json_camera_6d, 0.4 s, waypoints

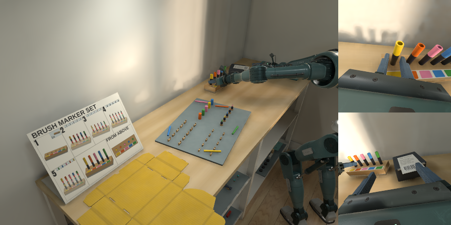R 613 -334 1828, -88 -8 47, 45 -48 76, 110. L 298 -218 1721, -57 -1 82, 78 -33 53, 30. Base. Camera 795, 0 -85 -53
{"right": {"position": [0.613, -0.334, 1.828], "rotation": [-0.166, -0.876, -0.452, 0.451, -0.475, 0.756], "gripper": 0.110}, "left": {"position": [0.298, -0.218, 1.721], "rotation": [-0.269, -0.942, -0.200, 0.777, -0.335, 0.534], "gripper": 0.030}, "base": [0.000, 0.000, 0.000]}

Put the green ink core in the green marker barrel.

{"right": {"position": [0.613, -0.334, 1.828], "rotation": [-0.166, -0.876, -0.452, 0.451, -0.475, 0.756], "gripper": 0.110}, "left": {"position": [0.320, -0.178, 1.597], "rotation": [-0.554, -0.825, -0.112, 0.522, -0.449, 0.726], "gripper": 0.022}, "base": [0.000, 0.000, 0.000]}
